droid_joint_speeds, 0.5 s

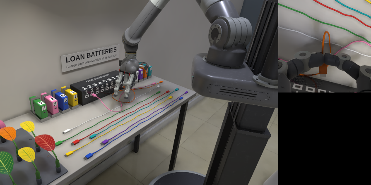R joints 60 53 39 117 134 -41 130, 465 -184 87, -4 6 -100, 17 98 5, 0, tips 0 -12 159, 30 106 171, 0 7 161, -30 105 171. Torso joints 863. Base. Camera 223 848 608, 16 -88 -46, -97 -22 8

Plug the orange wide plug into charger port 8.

[0.08, 0.18, -0.11, -0.35, 0.18, -0.08, 0.11, 1.00, 0.000, 0.004, -0.005, 0.000, -0.008, 0.004, 0.000, -0.006, -0.007, 0.000, -0.006, 0.002, 0.000, 0.000, 0.000, 0.000]
